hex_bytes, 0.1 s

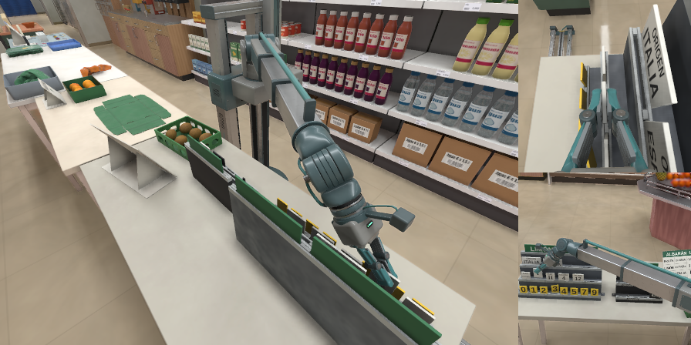R 220 442 224, 46 72 -52, -75 0 -66, 4. Camera 594, -2 64 77, 100 3 0

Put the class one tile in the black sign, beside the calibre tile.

8617E96F1800800800FFF
